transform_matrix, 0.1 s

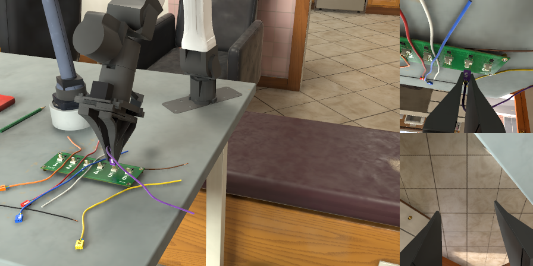R 394 -296 124, 5 -1 -100, -8 100 -2, 75. L 246 -13 38, 34 -45 -83, 79 61 0, 9. Camera 881 -246 440, -74 48 -48, 55 84 0
right matrix: -0.996 -0.080 0.046 0.394 -0.081 0.997 -0.012 -0.296 -0.045 -0.016 -0.999 0.124; gripper: 0.075
left matrix: -0.505 0.793 0.341 0.246 0.655 0.610 -0.446 -0.013 -0.562 -0.002 -0.827 0.038; gripper: 0.009

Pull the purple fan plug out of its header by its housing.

left matrix: -0.501 0.793 0.348 0.247 0.647 0.610 -0.458 -0.015 -0.575 -0.005 -0.818 0.054; gripper: 0.005
